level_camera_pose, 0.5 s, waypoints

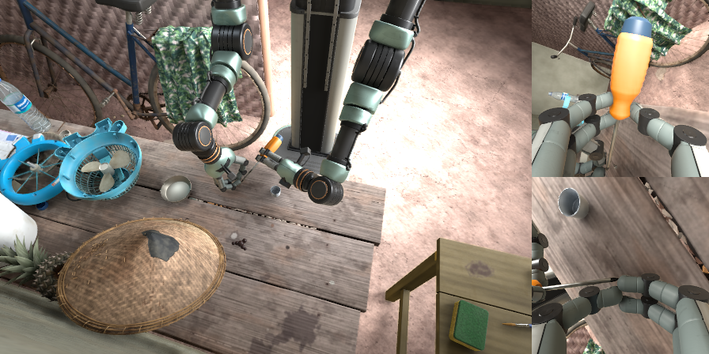R -133 768 473, 32 94 5, -72 28 -64, 0, tips 0 -7 129, 12 5 130, -12 5 130. L -57 744 532, -69 28 67, 43 90 6, 11, tips 0 16 144, 12 -14 146, -12 -10 145. Camera 1497, -6 85 53, 100 7 0
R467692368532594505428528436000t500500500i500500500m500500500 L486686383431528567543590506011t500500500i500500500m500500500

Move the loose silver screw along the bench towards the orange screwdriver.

R466692368531595505430526434011t500492500i500508500m500508500 L492686381431528567543590506000t500476488i500522489m500511495
